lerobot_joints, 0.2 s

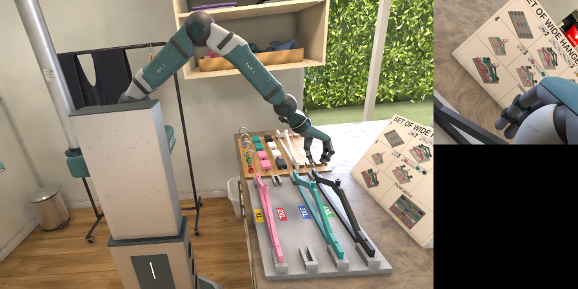R joints 97 44 97 2 -9, -11 -626 181, -9 0 -100, 0 -100 0, 22, tips 15 29 125, 21 66 126, 4 66 126. Torso joints 852. Base. Camera -779 -316 603, 92 5 -39, 1 -99 -10
{"j1.pos": 97.2, "j2.pos": 44.4, "j3.pos": 96.7, "j4.pos": 1.6, "j5.pos": -8.9, "grip.pos": 23, "thumb_x.pos": 15.1, "thumb_y.pos": 28.5, "thumb_z.pos": 124.8, "index_x.pos": 21.3, "index_y.pos": 65.8, "index_z.pos": 125.7, "middle_x.pos": 3.6, "middle_y.pos": 65.6, "middle_z.pos": 125.6, "t1.pos": 852.1, "forward.pos": 0.0, "left.pos": 0.0, "turn_left.pos": 0.0}

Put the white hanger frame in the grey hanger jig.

{"j1.pos": 97.1, "j2.pos": 44.3, "j3.pos": 96.7, "j4.pos": 1.6, "j5.pos": -8.9, "grip.pos": 23, "thumb_x.pos": 15.0, "thumb_y.pos": 28.6, "thumb_z.pos": 124.8, "index_x.pos": 21.3, "index_y.pos": 65.7, "index_z.pos": 125.7, "middle_x.pos": 3.6, "middle_y.pos": 66.0, "middle_z.pos": 125.6, "t1.pos": 852.2, "forward.pos": 44.5, "left.pos": 0.0, "turn_left.pos": 0.0}
